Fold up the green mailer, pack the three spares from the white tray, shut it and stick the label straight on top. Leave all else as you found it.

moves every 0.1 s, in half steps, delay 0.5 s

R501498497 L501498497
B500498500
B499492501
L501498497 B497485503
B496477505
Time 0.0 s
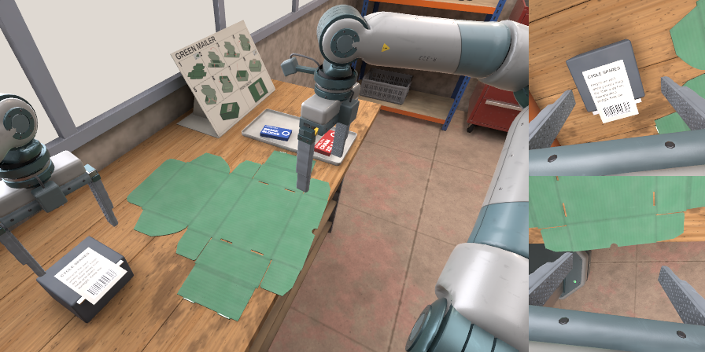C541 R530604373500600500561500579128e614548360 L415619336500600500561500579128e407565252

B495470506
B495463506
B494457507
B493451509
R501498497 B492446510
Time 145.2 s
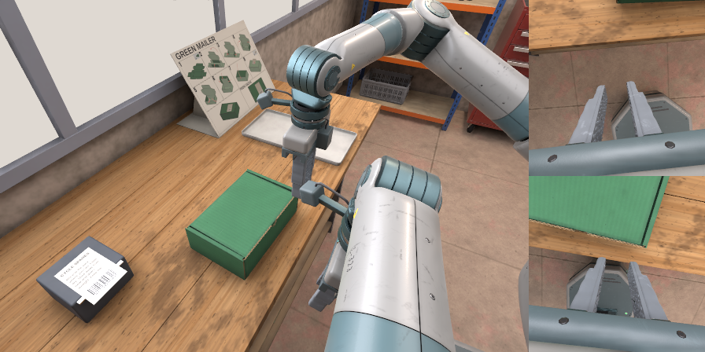C541 R521619374500600500546500589034e586551428 L521625315484598508538499593030e514552228

R472498534 L344498501545440517500
R472498534501504502500 L355498495551444528500
R472498534501504502500 L369500494556448534500
R472498534 L380502494558450536500
R473498536500504500500 L392504496559452537500
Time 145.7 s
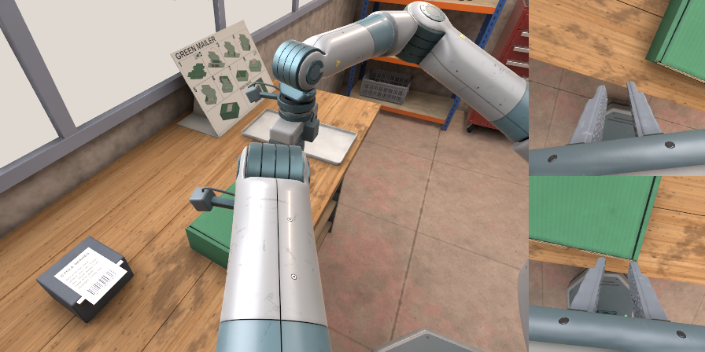C541 R515619381500600500547500588034e585553428 L491624319490599509494491599030e512557228

R473498536 L401506497560454539500e510566436
R471498537500504500500 L412508499560454539500e507568450
R473498536 L419508501560454539500e501580463
R473496536501504502500 L424510503560456539500
R472496534 L429510505557458538500
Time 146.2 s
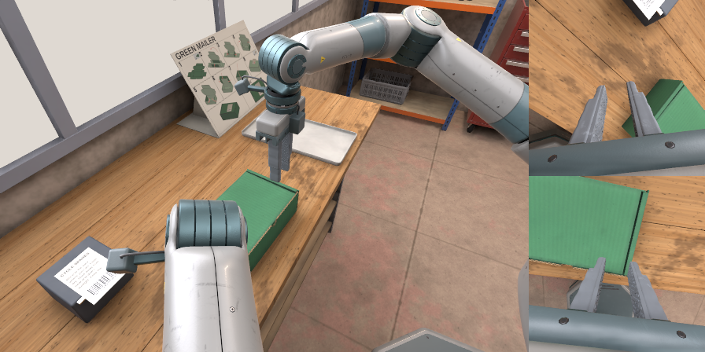C541 R509619387500600500549500587034e584555428 L465624318468589532465458584030e513565216

R476496528 L444506504549464533500
R484498521501502502500 L461502504539472524500e488594509
R492498514 L477498502e492566507
L489496500512492508500
hold
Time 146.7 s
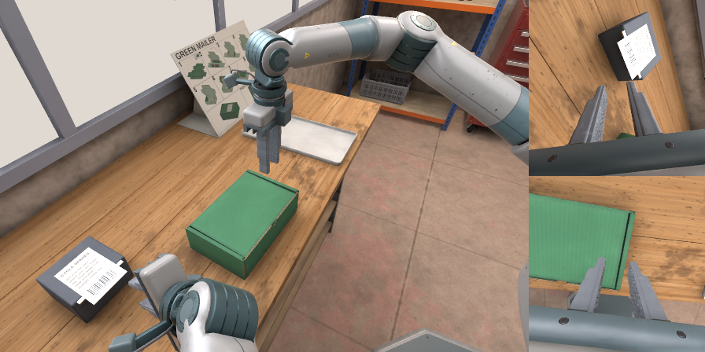C541 R503618394501600500551500586034e582557427 L446627317435561545459421546030e514579206

R503498501500500500500
hold
hold
L495504510e494518513
Re496500495 L486508520e490532523
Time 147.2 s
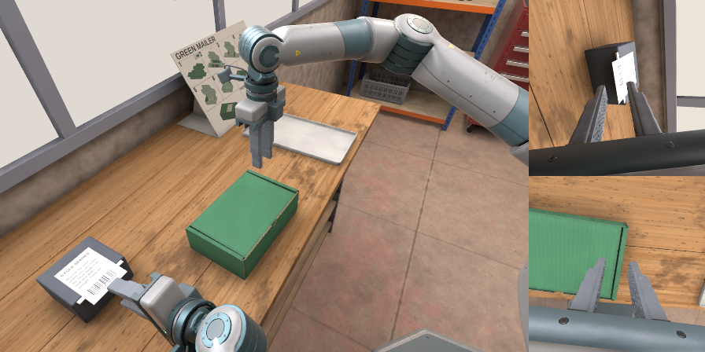C541 R499618398500600500553500585034e580558426 L437629318419539544466408519030e513595206

L476510526e486544535
L468508527e487544533
L469504525e486538537
L473502519e489532532
L482496513e492524524
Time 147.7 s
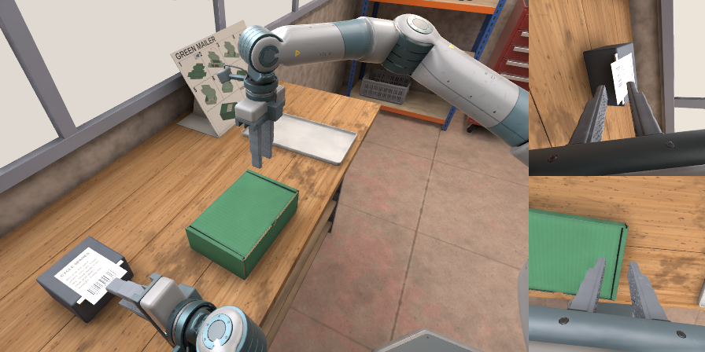C541 R499618398500600500553500585034e580558425 L436629318419538544467407518030e512598207

L490494508e496520512
hold
hold
hold
L503496501500498500470
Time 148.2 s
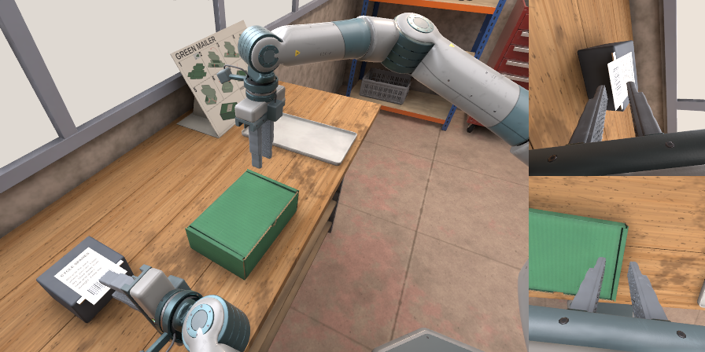C541 R499618398500600500553500585034e580557425 L431631323419538544467407518030e511604212

hold
hold
hold
hold
hold
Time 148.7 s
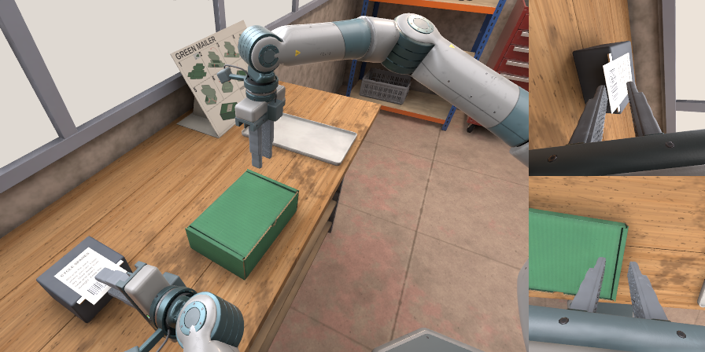C541 R499618398500600500553500585034e580557425 L429630324419538544467407518030e510606213

L499482503e497506510
L499458503e497506510
L498416505e495480508
L505386509e492456512
L533386530498502494500
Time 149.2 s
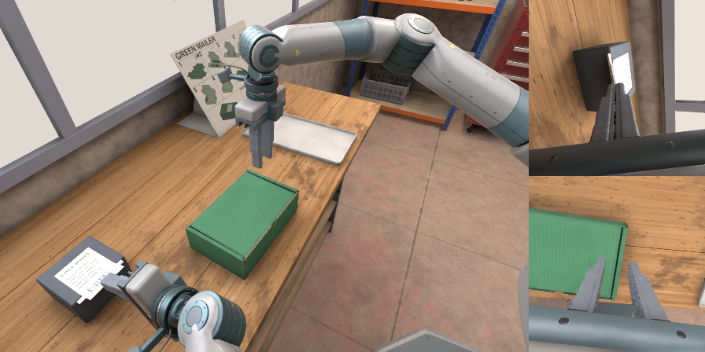C541 R499618398500600500553500585034e580557425 L430630324418538544467407518000e510606213

L564408555492502486500
L592438578488502481500
L607462590485502478500e473442592
L617478595489504483500e476454595
L623486592491504488500e480464593
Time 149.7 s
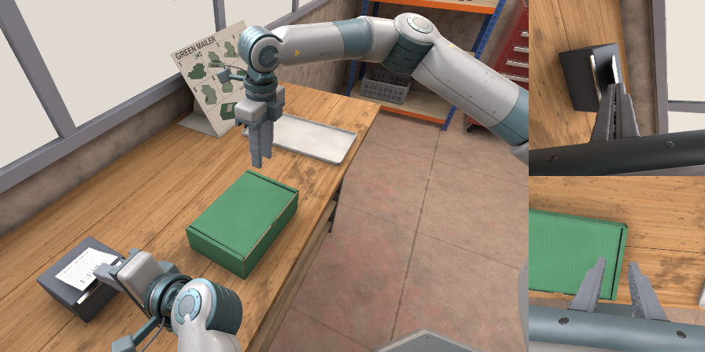C541 R499618398500600500553500585034e580557425 L429620324418538544467407518000e509603214

L626494589495504493500e483480590
L625498587e484502598
L625500587e484538611
L628502588501504502500e489556622
Re494508496 L628508584505504507500e496578625
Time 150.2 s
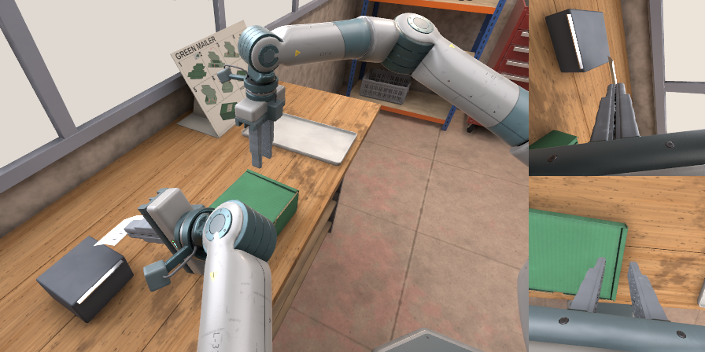C541 R499618398500600500553500585034e580557425 L445607338424550542457413524000e505592228

L629512579509504514500e504582623
L629516575514502520500e513598624
L625520570515502522500e527616627
L597530553513502518500e531618599
L562534534e531606565
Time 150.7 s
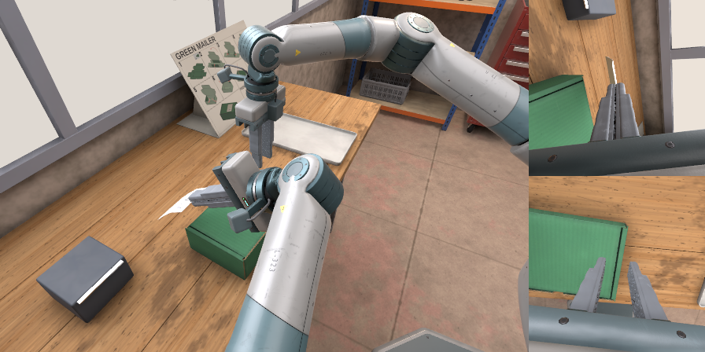C541 R499618398500600500553500585034e580557425 L470607356426552543455415527000e502593248

L531528514e523574532
hold
L506506500501500502500
hold
L502500499
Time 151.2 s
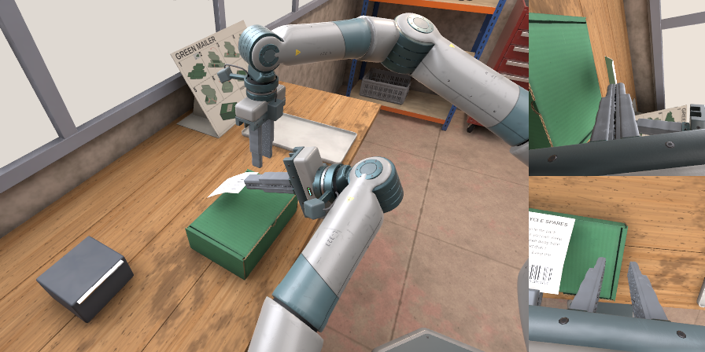C541 R500618398500600500553500585034e580557425 L494611372422540548466408521000e504612272

hold
hold
hold
hold
L499496498
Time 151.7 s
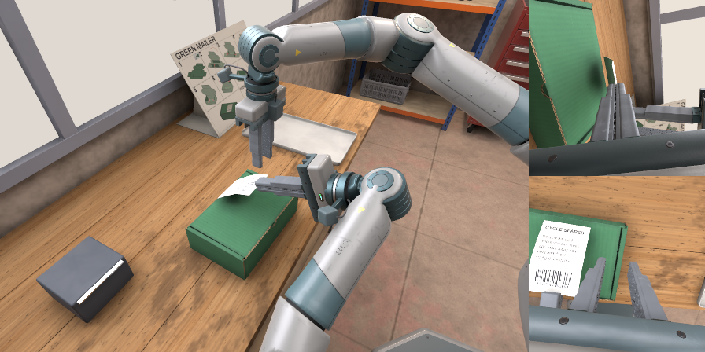C541 R500618398500600500553500585034e580557425 L498615373421537549468407519000e507622277

hold
hold
L501498497
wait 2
L511502496
L517506494e510524509
L519512493e512536508
L512516493e516542509
L511518494e514542503
L511522494e515544501
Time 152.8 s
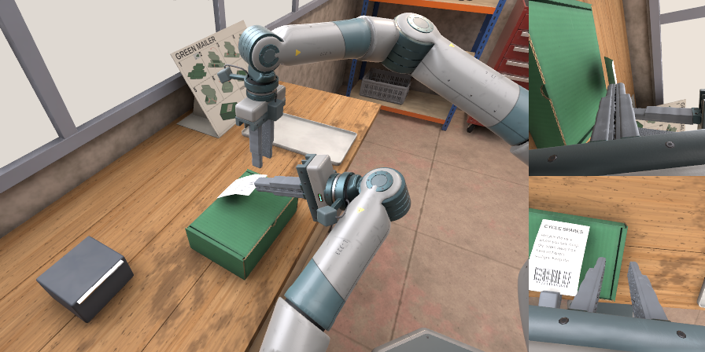C541 R499618398500600500553500585034e580557425 L498615373421537549468407519000e507622276

L515528490e522558502
L517536489e530574501
L517544489e536582499
L515548490e540582498
L512544491e536572495
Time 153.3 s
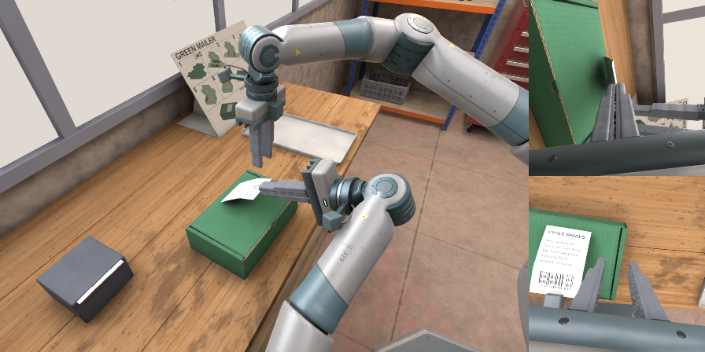C541 R499618398500600500553500585034e580557425 L500617372421537549468407520000e509628278

L510536492498498501510e530560495
L507522495498500501508
hold
L504502499500500500500
hold
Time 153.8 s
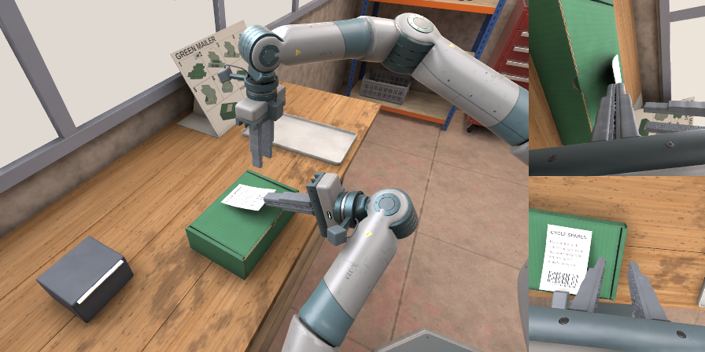C541 R499618398500600500553500585034e580557425 L503625371421538549468407520000e515641278

hold
hold
hold
hold
R491504486499500498500 L503498497
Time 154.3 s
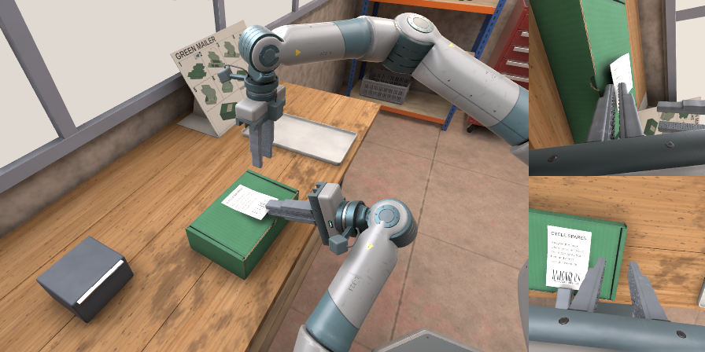C541 R499618398500600500553500585034e580557425 L504630370421538548468407520007e518648277

R475510473 L504498494
R454518453496500495500 L507498491
R437526436495500493500 L510498488
R427532427495500493500 L512500487e504514494
R427536425497500493500 L511502489502502499493e511520496
R446546443498500494500 L508502493e511520496
R468552465 L505504496e509516495
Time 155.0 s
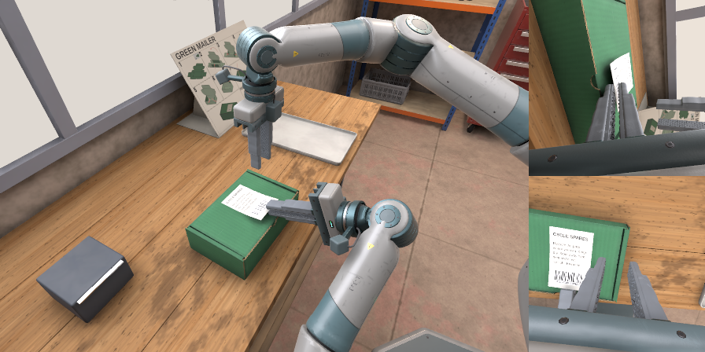C541 R498619397500600500553500585034e578558424 L504630370421538548468407520007e519649277

R488550485 L504510500e511520496
R500540496 L505514502e517526494
R514524492 L503512501e516524496
R528510485 L503510501498500501500e509516496
R551508470
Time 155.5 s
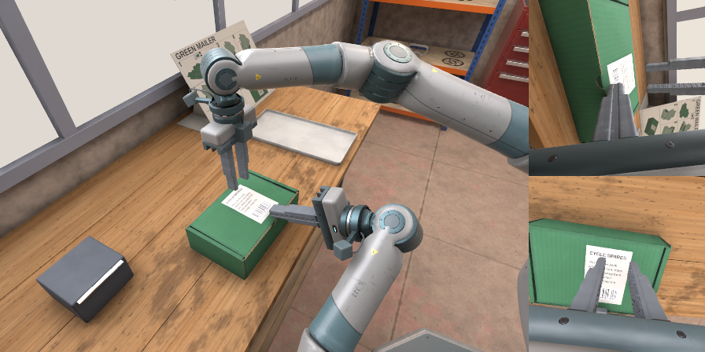C541 R485626384506600496553500585034e564566404 L506630368421538549468407520000e520651277

R568508459
R580510450e532480550
R583510449
R578508453
R567508462
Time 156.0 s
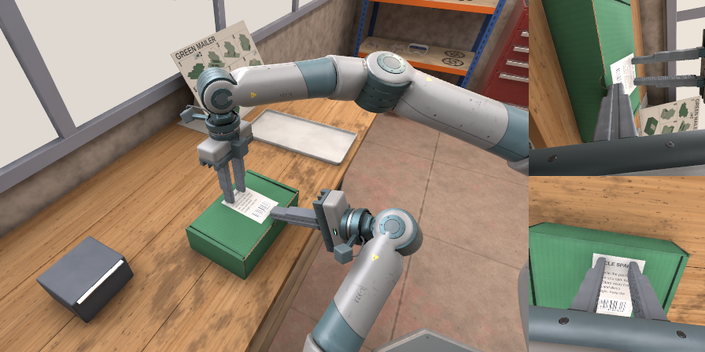C541 R484632382505600497553500585034e563569404 L506631368421537549469407519000e522655276

R546508474
L498508501
hold
hold
hold
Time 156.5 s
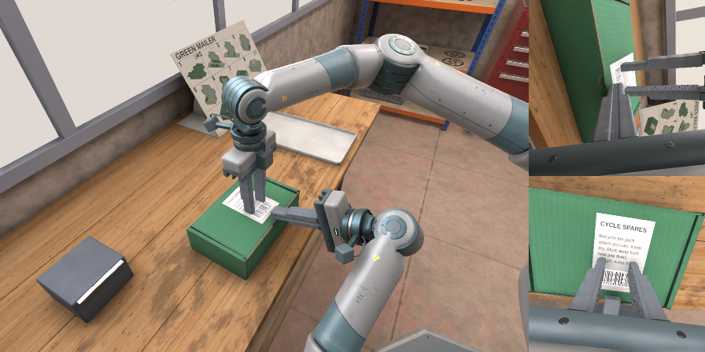C541 R498633373504600497553500585034e571563415 L506631368421536549469407519000e522655276

hold
R501476504 L496478495499500496500
R499448515499500498500 L490450491495500493510e480462520
R501428536 L480434476493500488506e473446519
R509424552501500504500 L475434462489500483500e454420498
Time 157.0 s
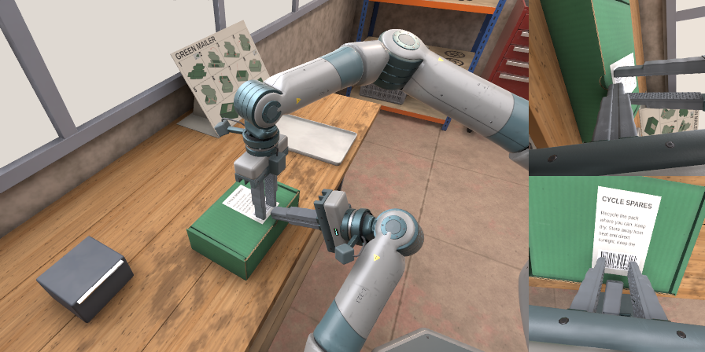C541 R502633370505600497553500585034e572563417 L506632368421537549469407519000e522655276

R515432567 L469444452485500478500e433384464
R517432585504500505511 L456448440481500473520e422358436
R521426605505500507500 L444444425478500465500e426346419
R523424611505500507519 L444442421478498464540e442364421
R523430600505500507500 L453446428481500467528e462392433
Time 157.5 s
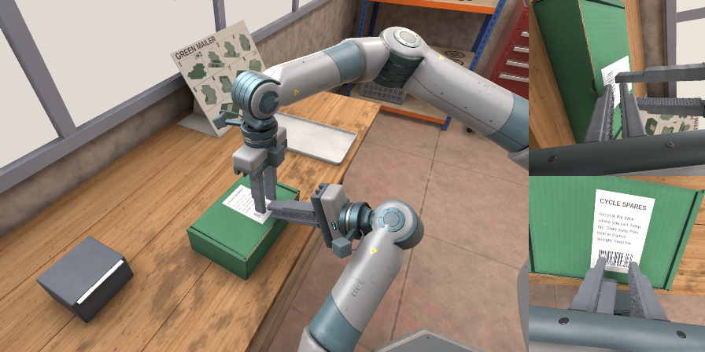C541 R502628372506600496553500585034e573561416 L505626367422540549466408521006e520651279

R520448574 L469462447486500475500e479428450
R512470543 L482478470e489462472
L492490486
hold
hold
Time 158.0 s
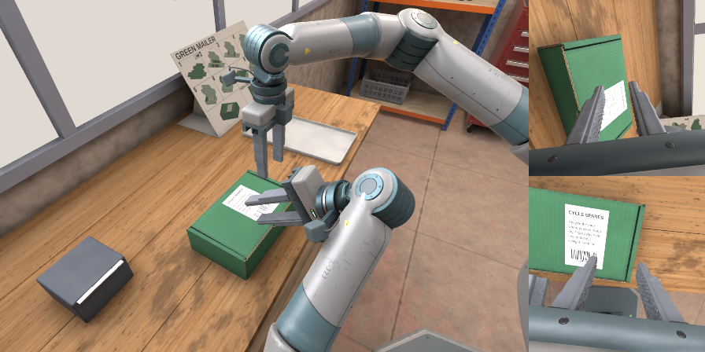C541 R505613390502600498553500585060e582554425 L495616355432560542449420532044e506625268

hold
hold
hold
hold
L503500501
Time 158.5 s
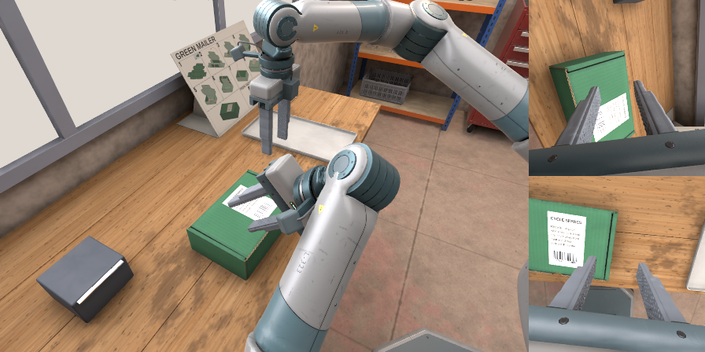C541 R507607400500600500553500585060e586551429 L491611348439569538441428537050e504615262

hold
hold
hold
hold
hold
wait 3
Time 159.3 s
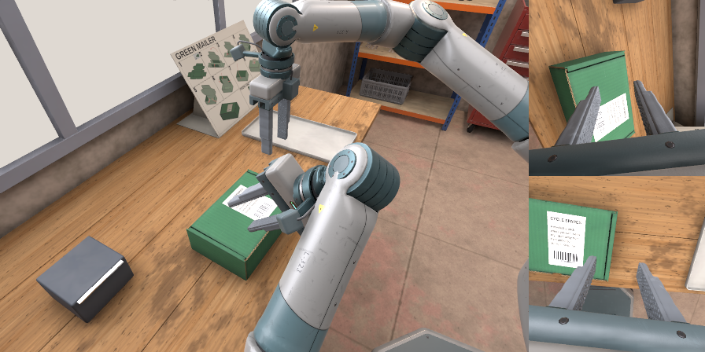C541 R507607400500600500553500585060e586551429 L491611348439569538441428537050e504615262

hold
hold
hold
hold
hold
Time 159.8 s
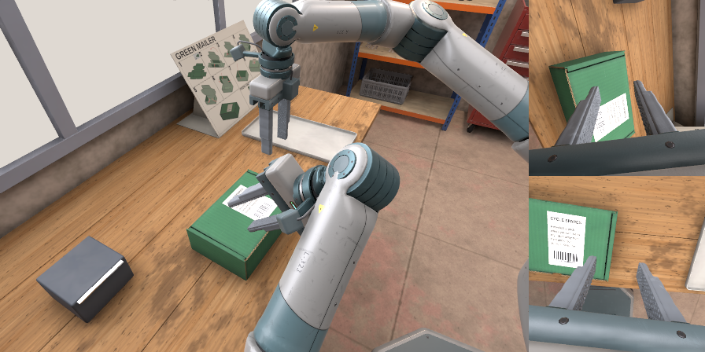C541 R507607400500600500553500585060e586551429 L491611348439569538441428537050e504615262

done
